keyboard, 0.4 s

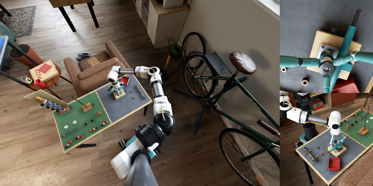R -236 1086 514, 0 100 0, -32 0 95, 28, tips 0 -20 167, 18 10 168, -17 11 168. Camera 1166, 0 91 42, 100 0 0

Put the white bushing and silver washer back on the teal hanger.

> r1 w3 i5 x1
